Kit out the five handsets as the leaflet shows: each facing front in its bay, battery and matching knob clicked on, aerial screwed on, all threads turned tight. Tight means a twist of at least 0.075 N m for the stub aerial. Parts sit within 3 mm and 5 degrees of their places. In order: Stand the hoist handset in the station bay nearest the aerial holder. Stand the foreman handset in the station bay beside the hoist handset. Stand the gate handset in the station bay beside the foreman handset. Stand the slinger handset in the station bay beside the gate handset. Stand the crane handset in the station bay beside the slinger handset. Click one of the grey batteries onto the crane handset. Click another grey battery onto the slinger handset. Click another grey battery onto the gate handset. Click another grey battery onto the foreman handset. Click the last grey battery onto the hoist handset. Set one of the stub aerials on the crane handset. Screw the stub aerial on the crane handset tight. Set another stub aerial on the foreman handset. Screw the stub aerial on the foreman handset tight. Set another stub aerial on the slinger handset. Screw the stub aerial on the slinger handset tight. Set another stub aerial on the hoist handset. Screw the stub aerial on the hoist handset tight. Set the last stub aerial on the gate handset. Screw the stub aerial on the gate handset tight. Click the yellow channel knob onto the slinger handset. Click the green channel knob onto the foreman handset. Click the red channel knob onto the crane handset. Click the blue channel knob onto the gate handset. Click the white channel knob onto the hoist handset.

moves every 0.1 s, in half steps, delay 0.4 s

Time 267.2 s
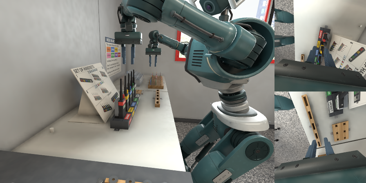C515 R531528528499600500401499516026e598497552 L491516411500600500401500516026e508474340

L503524373
L503526373
L503526373498500501500
L503526375
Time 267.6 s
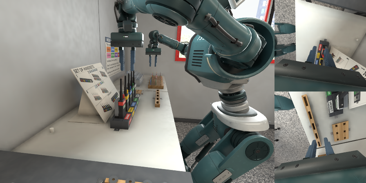C515 R531528528499600500401499516026e598497552 L492520383500600500401500516026e519480315

L503526379
L501526389
L501526418
L501522446
